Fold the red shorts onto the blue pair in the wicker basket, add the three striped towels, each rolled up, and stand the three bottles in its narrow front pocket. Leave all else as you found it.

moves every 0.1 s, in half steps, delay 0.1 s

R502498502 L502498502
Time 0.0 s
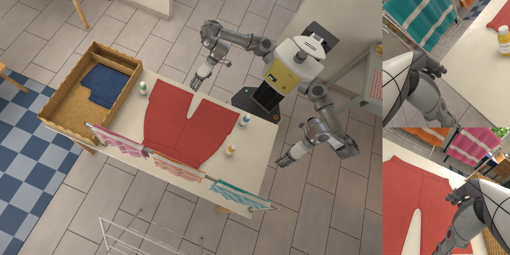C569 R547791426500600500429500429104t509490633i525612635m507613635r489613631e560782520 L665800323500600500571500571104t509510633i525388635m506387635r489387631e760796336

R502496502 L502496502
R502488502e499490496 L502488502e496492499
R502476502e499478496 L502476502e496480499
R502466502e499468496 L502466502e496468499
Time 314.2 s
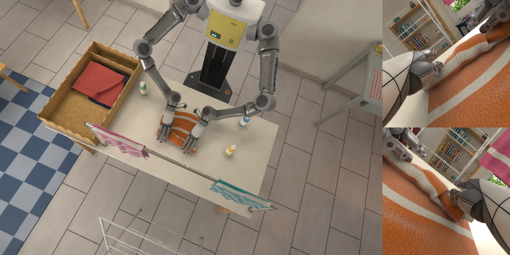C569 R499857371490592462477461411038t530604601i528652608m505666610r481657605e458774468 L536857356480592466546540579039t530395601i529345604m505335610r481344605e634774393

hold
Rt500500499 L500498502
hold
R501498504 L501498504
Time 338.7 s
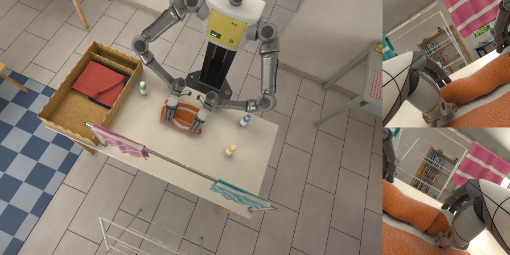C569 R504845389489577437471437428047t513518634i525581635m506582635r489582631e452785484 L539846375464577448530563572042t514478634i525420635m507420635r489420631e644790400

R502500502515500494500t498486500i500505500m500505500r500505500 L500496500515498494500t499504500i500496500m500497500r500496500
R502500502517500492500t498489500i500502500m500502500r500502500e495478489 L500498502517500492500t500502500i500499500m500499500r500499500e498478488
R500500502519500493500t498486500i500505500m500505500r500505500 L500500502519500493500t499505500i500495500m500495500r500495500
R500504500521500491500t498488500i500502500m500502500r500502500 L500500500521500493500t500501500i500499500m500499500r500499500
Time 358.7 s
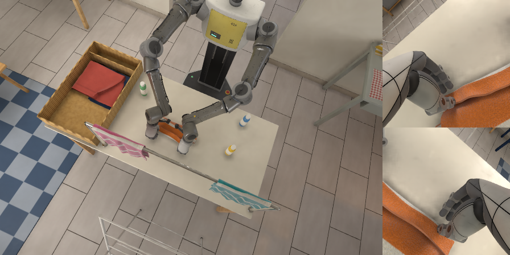C569 R482848365516591537466541415018t516534634i525567635m506568635r489568631e475749448 L525848346516591537535459584018t516466634i525432635m506433635r489432631e597761397

R497476490494502501500t499494500i500506500m500506500r500506500 L495476491493500503500t499507500i500493500m500492500r500492500
R499466490490502503500t499493500i500507500m500507500r500507500 L495466491491498505500m500494500r500494500e500480498
R501460494490500503500t500499500i500501500m500501500r500501500 L497460495491498507500t500501500i500499500m500499500r500499500
R508458503490500501500t500498500i500502500m500502500r500502500 L499458506493500507500t500502500i500498500m500499500r500498500
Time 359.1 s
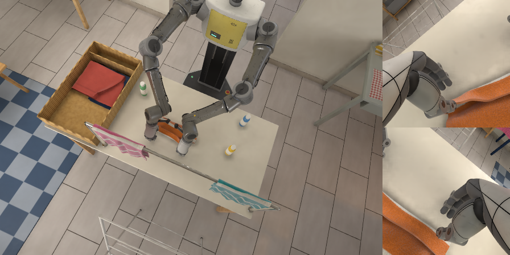C569 R481841362515594532464535413029t515528634i525573635m506574635r488574631e473745449 L523841343512594533536465587030t515472634i525426635m506426635r489425631e599755395

R514460514490502499500t499495500i500505500m500505500r500505500 L501460518495500507500t499505500i500495500m500495500r500495500
R517460521492502497500t499491500i500509500m500509500r500509500 L504460529495498507500t499509500i500491500m500491500r500491500
R518464527492502497500t500499500i500501500m500501500r500501500e479462519 L507464535497498508500t500502500i500499500m500499500r500499500
R520470531492502497500t500498500i500501500m500501500r500501500 L509470536499498508500t500502500i500498500m500499500r500499500
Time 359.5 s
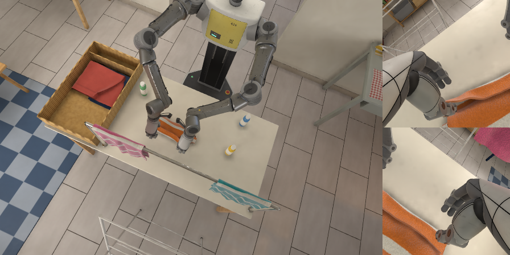C569 R484833365516596525464529411041t514522634i525579635m506580635r488580631e467735454 L523833348507596528537471588042t514478634i525420635m506420635r489419631e608748391

R521478533494502497500t499496500i500504500m500503500r500504500 L511476536499498506500t499504500i500496500m500497500r500497500
R521484533t499492500i500509500m500509500r500509500 L511484538499500504500t499508499i500491500m500491500r500492500
R521488535499500496500t498490500i500511500m500511500r500510500 L510488540499500504500t498510499i500490500m500489500r500490500e521488495
R523490538499500496500t498489500i500511500m500511500r500511500 L512492542501498504500t498511500i500490500m500489500r500489500
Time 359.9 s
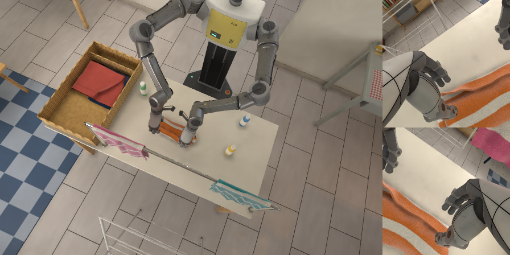C569 R489830372518596521463527411054t513516634i525586635m507586635r488587631e462730459 L525829356503596527537474589056t513485634i525413635m506413635r489413632e616744389

R521492537498502498500t498489499i500511500m500511500r500511500 L512492542t498511500i500490500m500489500r500489500
R518494531498502498500t498490499i500509500m500509500r500510500 L511494534502500502500t499509500i500491500m500491500r500491500
R511496522m500506500e495498505 L507498521m500495500
R507498511e505496497 L505500511
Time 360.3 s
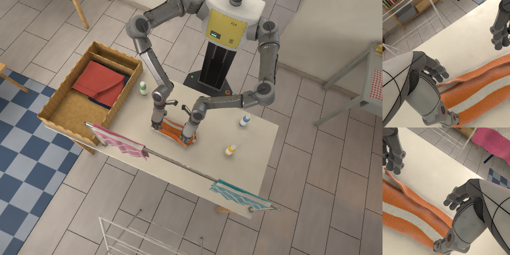C569 R492829379519596520463526411078t511504634i525598635m507598635r488599632e458728462 L527829363501596527537474589079t511496634i525401635m507401635r489401632e620743388

hold
hold
hold
R502498502
hold
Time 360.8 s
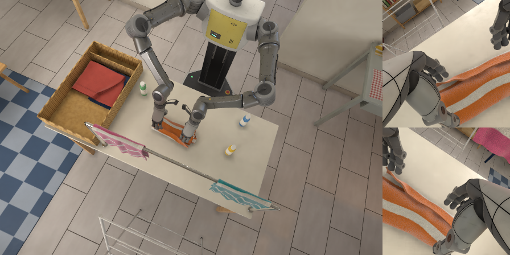C569 R493829379520596520463526411080t511503633i525599635m507599635r488600632e459727462 L527829363501596528537474589080t511497634i525401635m507401635r489401632e620743388

hold
L500498502
hold
L502496502
hold
R501498504 L504498503m500499500r500499500
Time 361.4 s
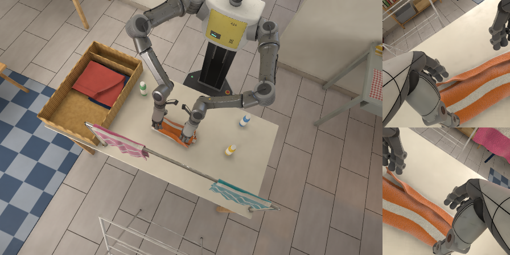C569 R492829379520596520463526411080t511503633i525599635m507599635r488600632e459727462 L527828363501596528537474589080t511497634i525401635m507401635r489401632e620743388

R504502513t500498500i500502500m500502500r500501500 L507502511t500502500i500498500m500498500r500498500
R509504523502500498500 L511504522502500500500
R512508532504500499500 L514508528504500499500i500499500
R513510534504500499500 L516510531506500499500
